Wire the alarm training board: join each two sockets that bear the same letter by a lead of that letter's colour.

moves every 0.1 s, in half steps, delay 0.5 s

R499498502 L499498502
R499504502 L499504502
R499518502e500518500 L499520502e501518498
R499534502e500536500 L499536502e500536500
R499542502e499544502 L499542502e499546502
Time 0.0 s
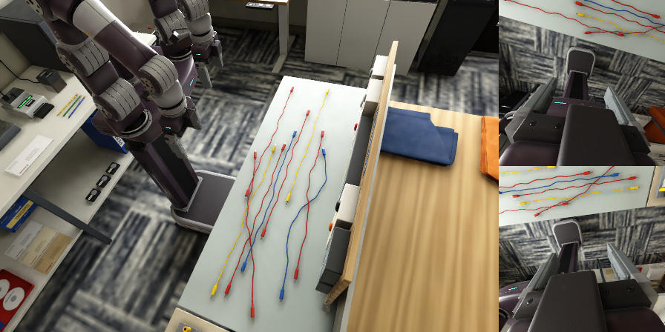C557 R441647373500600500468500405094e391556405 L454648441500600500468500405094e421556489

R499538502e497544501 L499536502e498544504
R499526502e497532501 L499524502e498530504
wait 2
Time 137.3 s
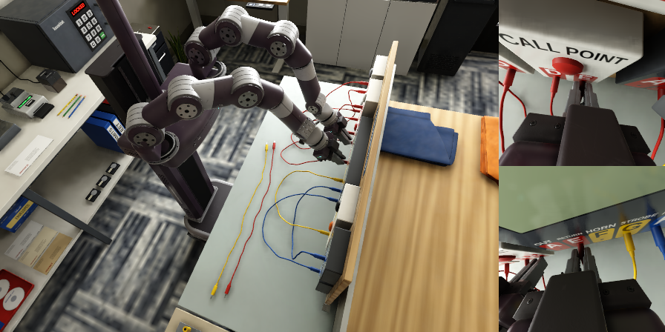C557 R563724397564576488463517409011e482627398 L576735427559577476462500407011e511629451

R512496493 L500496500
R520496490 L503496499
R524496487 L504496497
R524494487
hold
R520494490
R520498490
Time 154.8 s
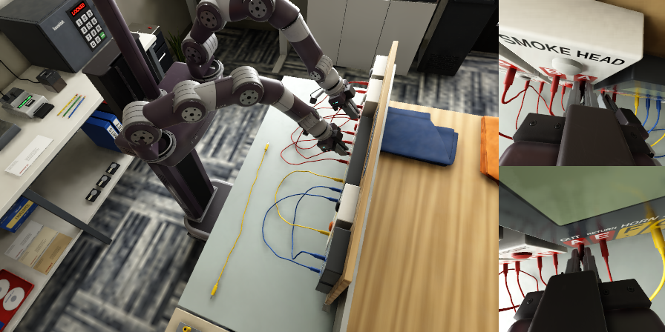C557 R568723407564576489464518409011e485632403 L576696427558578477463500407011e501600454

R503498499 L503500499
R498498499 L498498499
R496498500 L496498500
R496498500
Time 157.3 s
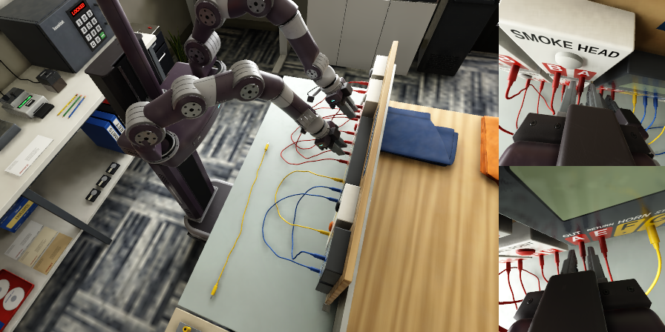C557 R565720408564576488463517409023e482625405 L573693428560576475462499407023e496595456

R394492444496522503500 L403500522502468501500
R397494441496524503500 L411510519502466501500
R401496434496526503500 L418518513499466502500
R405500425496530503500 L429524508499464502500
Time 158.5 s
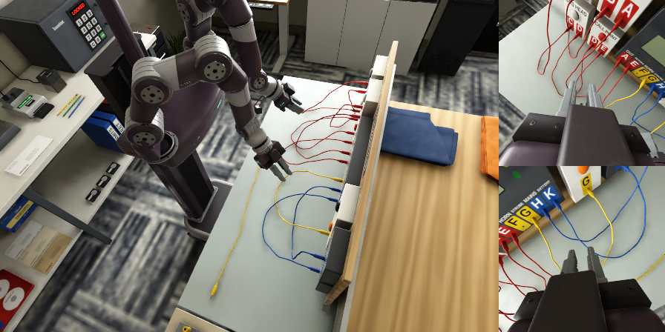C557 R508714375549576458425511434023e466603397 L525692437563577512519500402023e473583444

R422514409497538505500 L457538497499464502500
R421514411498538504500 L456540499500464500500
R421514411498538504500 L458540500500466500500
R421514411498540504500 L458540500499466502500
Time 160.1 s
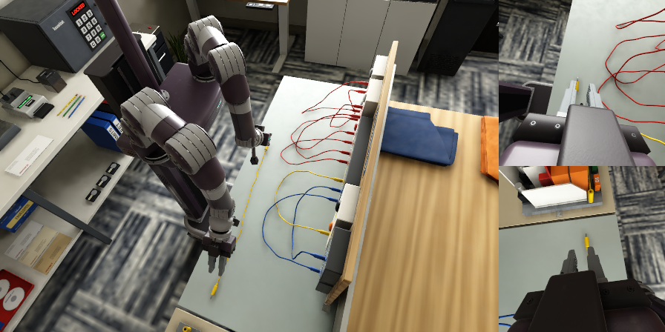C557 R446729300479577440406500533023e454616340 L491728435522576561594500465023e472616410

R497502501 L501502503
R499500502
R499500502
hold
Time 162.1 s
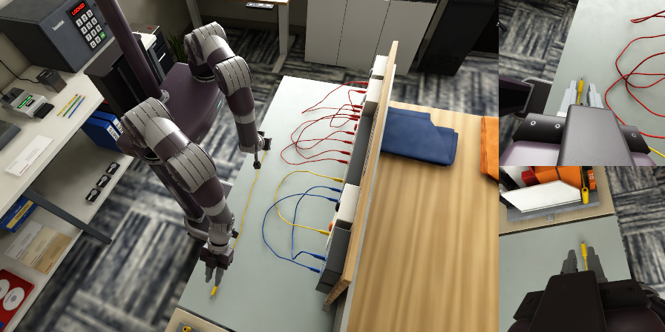C557 R443737295476577441407500537023e453625335 L491737437519577561596500471023e475625409

R497512501 L500512504
R499508502 L499510502
R499506502 L499508502
R501504503 L499506502
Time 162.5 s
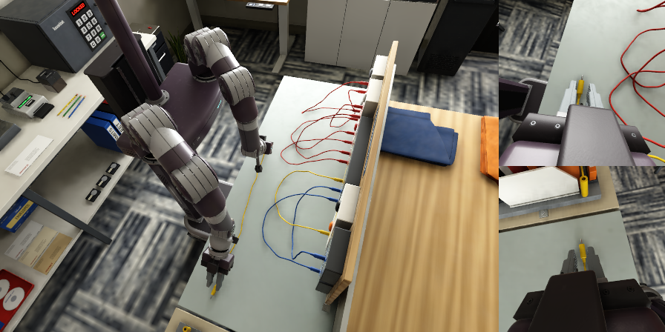C557 R442746293476577441407499537023e453634332 L492746438520576562595500470023e477634408

R501502503 L499504502
hold
hold
R499502502500498500478 L499504502498500499478
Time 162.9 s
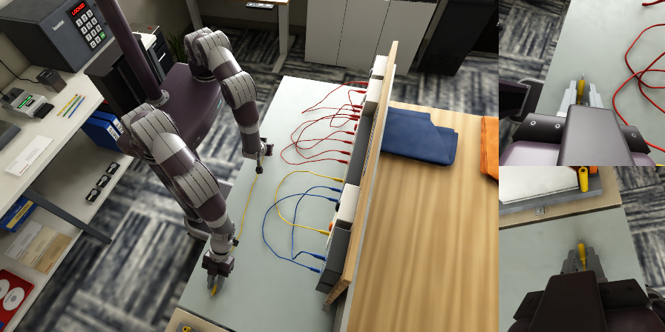C557 R442750292476577441407500537023e452637332 L492750439520576561595500469023e477638408

hold
hold
hold
R497498505 L502500501
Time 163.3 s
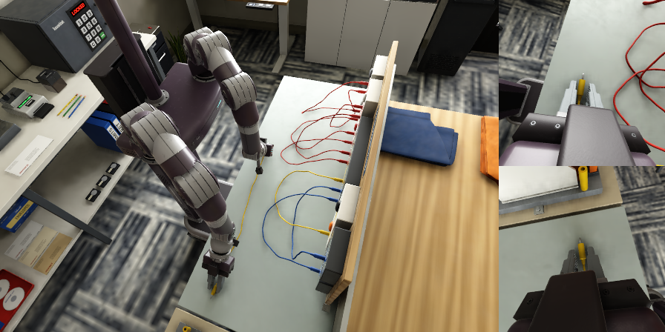C557 R442750292476576440407500538022e453638332 L492750439520576562595500469022e477638408

R497490505 L502492501
R503472508 L502474496500502500500
R505450512500498500500 L500452491500506500500
R515438520500490500500 L505442485500514500500
R529436527500480500500 L514444480500524500500
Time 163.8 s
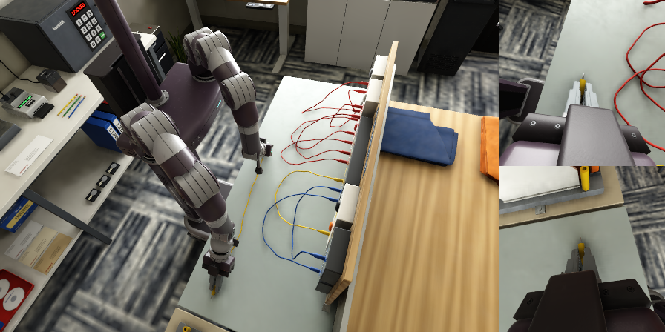C557 R442750292477576440407500537011e452638332 L492750439520576562595500469011e477638408

R542438534500472500500 L523454476500532500500
R547440536500468500500 L528466474500536500500
R551444536500466500500 L530472475500538500500
R551448538500464500500 L529472476501538498500
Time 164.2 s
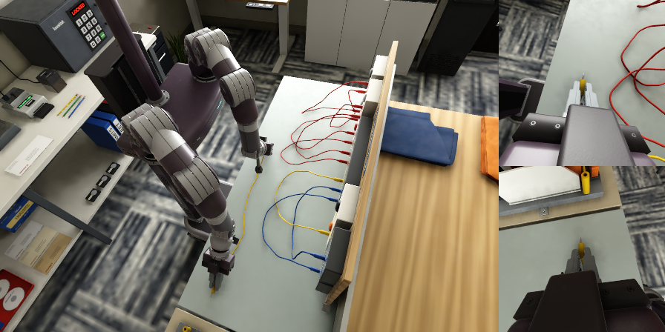C557 R443745293477577440407500536011e453633333 L492745437521577561595500467011e476633408

R551448538500464500500 L527472476501538498500
R552446539501462498500 L526472475500538500500
R552448539501462498500 L526472475500536500500
R551448541500464500500 L527472476500536500500
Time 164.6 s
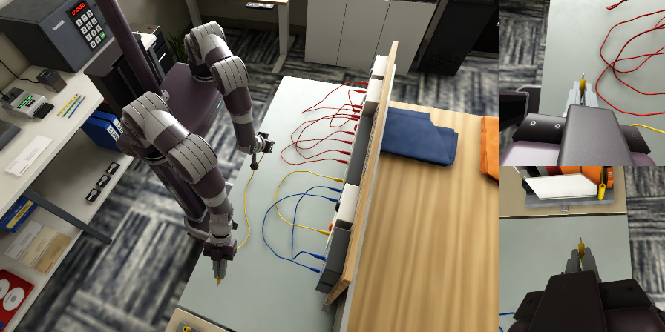C557 R450732300488576437402500518011e454620340 L497735432533577555585500448011e473623409

R551448541500464500500 L528472474500538500500
R552448539502462501500 L527472476498538499500
R552448539502462501500 L527472476499536497500
R551446541500462500500 L526472475501536498500
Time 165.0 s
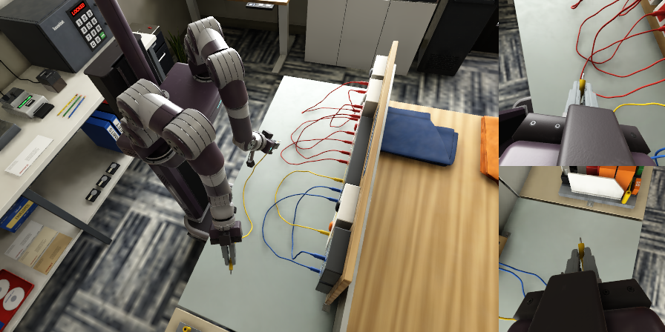C557 R461721308505576436400500492011e455609348 L503730427547577543567500426011e471618410

R551448541501464498500 L527472473500538500500
R553448541501464498500 L529474472498538499500
R556448541500462500500 L531476473498536499500
R558450541500462500500 L535480470500536500500
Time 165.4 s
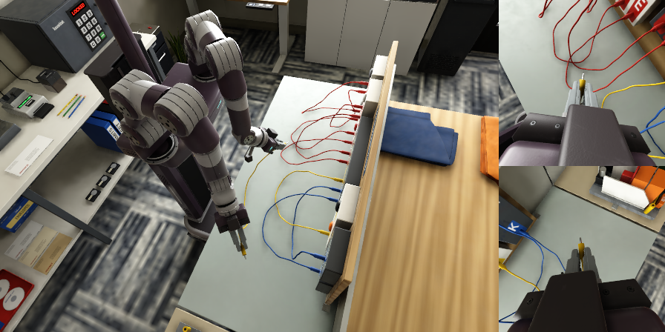C557 R472710316522577439406500466011e452598356 L509724421557577529545500411011e470612413

R563458540500462500500 L541484466500538500500
R570466539501462498500 L547490463500538500500
R581478535501464498500 L557502461500536500500
R591492533503464499500 L569514454498534499500
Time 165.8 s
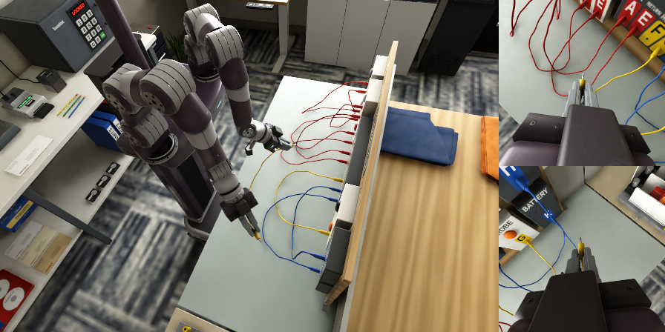C557 R482699324537577447418500443011e447589363 L515719415563577512519500402011e472607418

R598506528502466501500 L577524451498532499500
R599516521500472500500 L580532450498528499500
R589518514501478498500 L575530456498522499500
R575516505501484498500 L563522466498514499500
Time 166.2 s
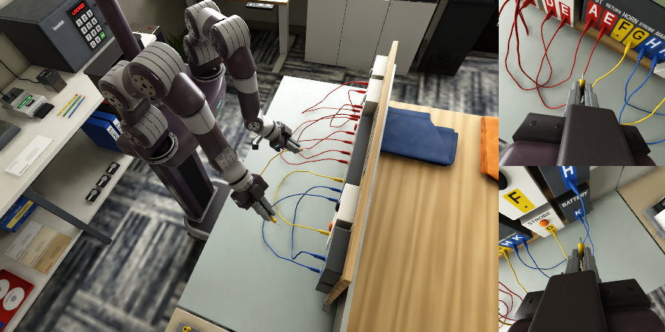C557 R496691332550576459436500423011e444583368 L524716407564577495491500400011e477605423

R555510496 L547510476
R534504494499496497500 L530504488500502500500
R521500494 L517502493
R512500497 L511500496
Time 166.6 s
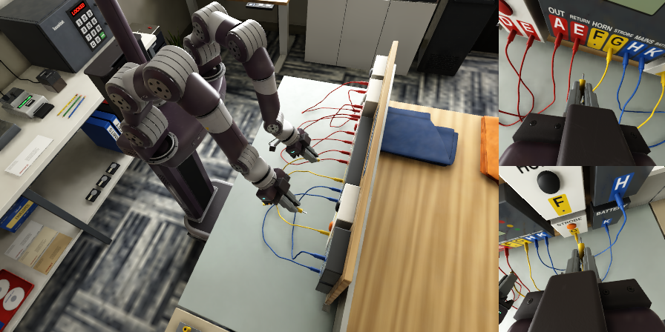C557 R515692337557577471456500410011e451587368 L540721397561577480469500405011e488612425

R507500499 L505498498
R503498499
L502498501
R499498502
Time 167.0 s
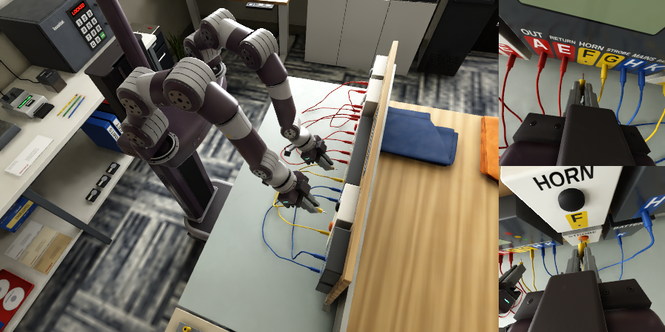C557 R528694337559577476462500407011e458593366 L551724391560577476463500407011e493618426

hold
hold
hold
R504498497 L503498499
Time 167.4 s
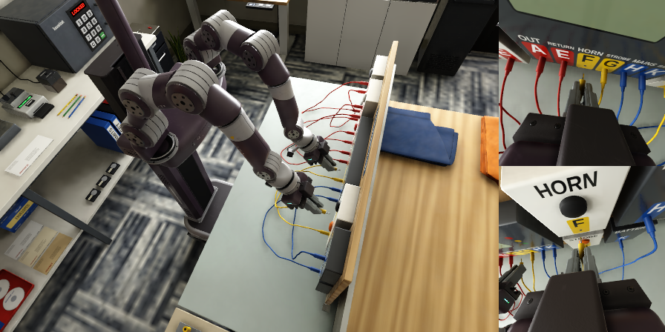C557 R530694336560576476463500407011e459594365 L553724391560577476463500407011e494619426

R507500495 L508498497
R511502492 L513500495
R514502494 L513500495
R516498494 L516498494
R513498495 L516496494
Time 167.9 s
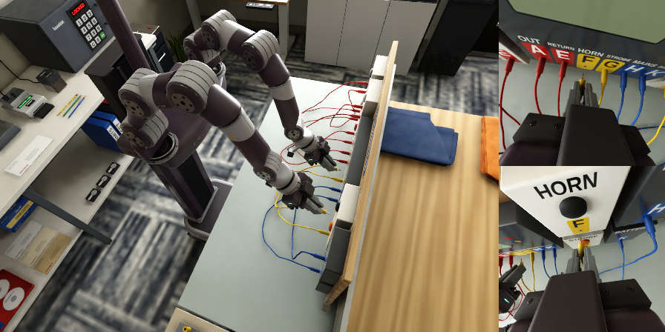C557 R530694336560576476463500407011e459594365 L553724390560577476463500407011e494619426

R513498495 L512498497
R513496495 L512496497498500499500
L512498497
hold
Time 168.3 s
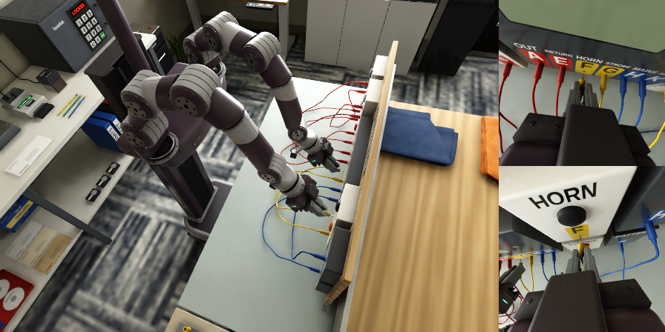C557 R533695334560577476463500407011e461596364 L556725389560577476463500407011e496620426

hold
hold
R518498495 L516498494
R527498491 L527498491
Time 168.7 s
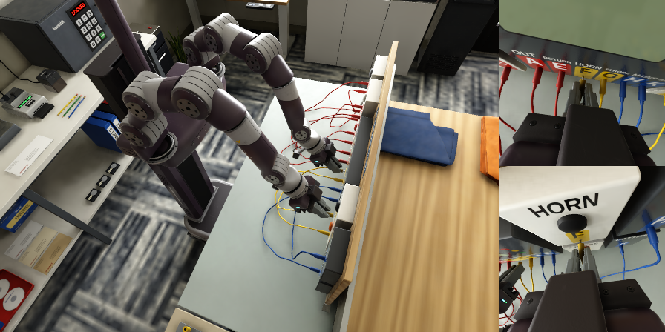C557 R535695333559577476463500407011e462597364 L558724388559577476462500407011e497622426

R535498488 L533498487
R540498486 L538498485
R543498485 L538498485
R535500488
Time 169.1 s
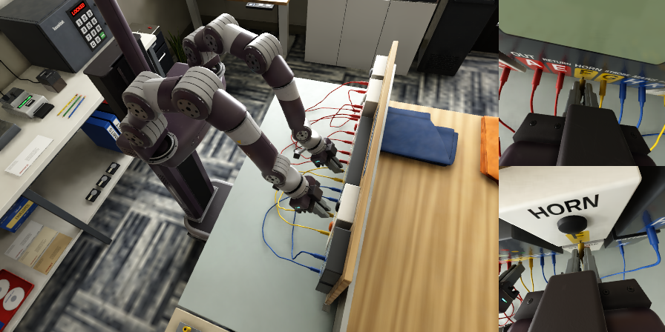C557 R535695333559577476463500407011e462597364 L559725388559577476462500407011e497622426

R529502492 L530500488
R529504492 L529502490
R523502493 L525502490
R518502495 L519500494
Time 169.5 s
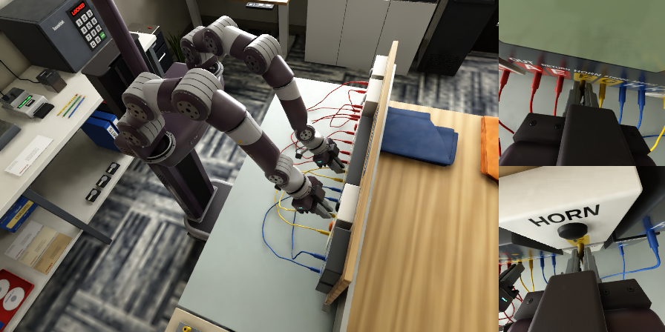C557 R537695332558578476462500407011e464599363 L560724387558578476462500407011e499624425

R512500499 L512500497
R505500503 L505500498
R501500503 L502498501
R500500504 L499498502
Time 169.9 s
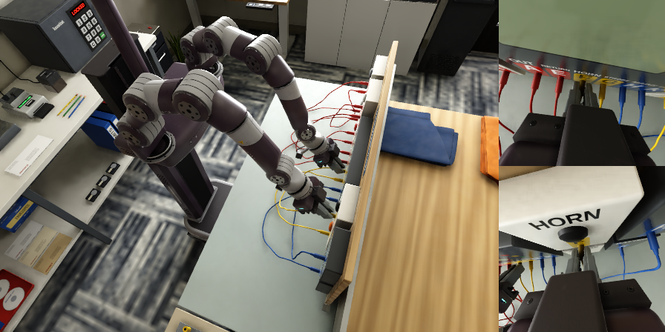C557 R537695332558578476462500407011e464600363 L560724387558578476462500407011e499624425

hold
R500500504
hold
hold
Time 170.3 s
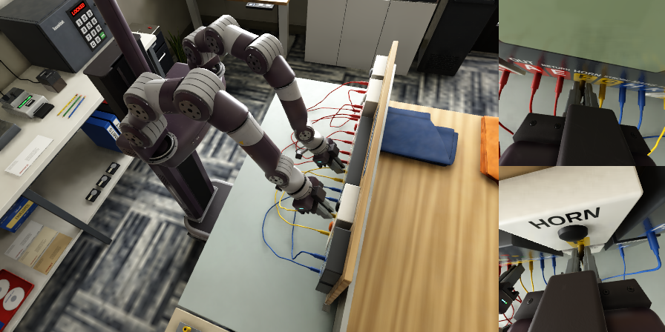C557 R537695332559577476462500407011e463598363 L560724387559577476463500407011e498623425

R498500504500500500517 L499498502500500500517
hold
hold
hold
R496494505 L494494504
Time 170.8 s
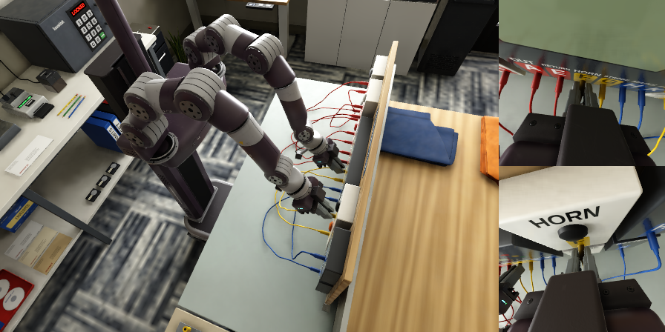C557 R537695332560576476462500407011e463598363 L560724387560577476463500407011e497622426

R490488506 L490488506
R482478509 L482476509
R472466513 L469464514
R455460514 L454452526
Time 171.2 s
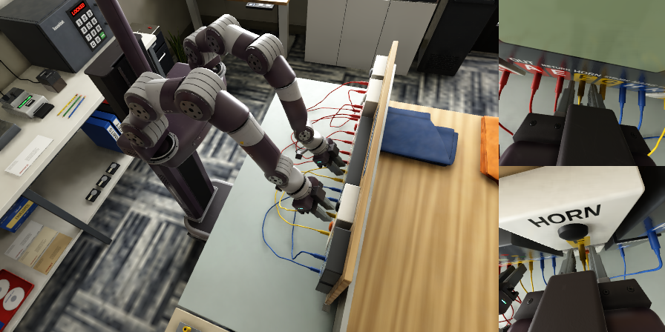C557 R537695332560577476462500407028e463598363 L560724387559577476463500407028e497622426

R435462515 L441448540
R417470515 L430448553
R406480514 L426450560
R408488511 L429454559
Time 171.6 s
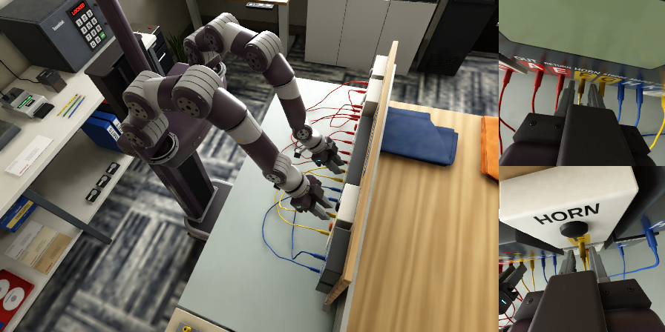C557 R535693333560577476462500407028e461595364 L558722388560577476463500407028e496619426

R418492509 L436460553
R433494505 L449468544
R451494505 L464476533
R470496503 L476486522
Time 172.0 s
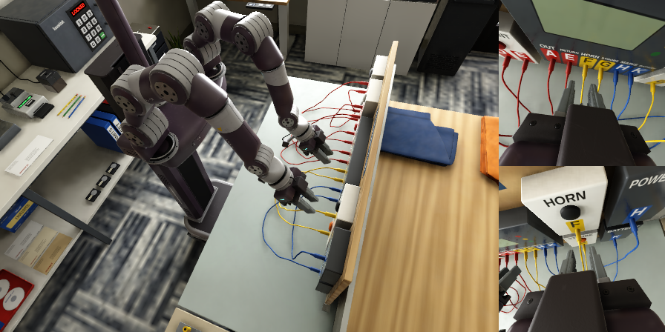C557 R523686336560576476462500407028e451586367 L547712396560576476462500407028e489606430

R483498503 L488492512
hold
hold
R497500501
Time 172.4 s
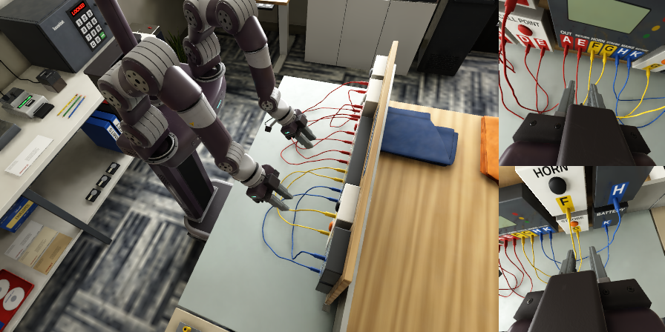C557 R505684337560576475462500407028e441580368 L533703406560576475462500407028e481595437

hold
hold
hold
hold
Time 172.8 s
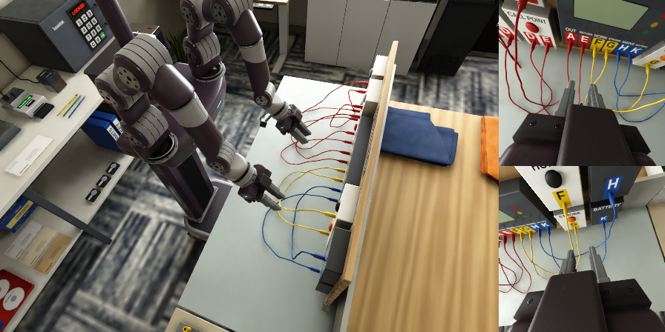C557 R501684337560576475462500407028e439579368 L530701409560577476463500407028e479592439

hold
hold
hold
hold
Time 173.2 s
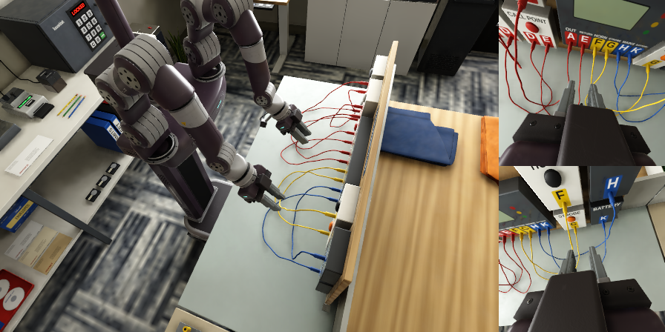C557 R501684337560577475462500407028e439579368 L530701409560577476463500407028e479592438

hold
hold
hold
hold
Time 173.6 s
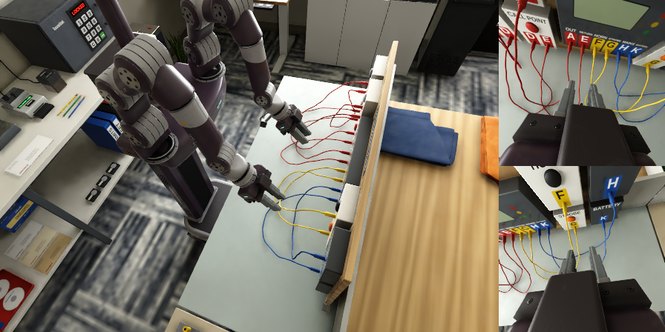C557 R501684337559577475462500407028e439579368 L530701409560577476463500407028e479592438

done
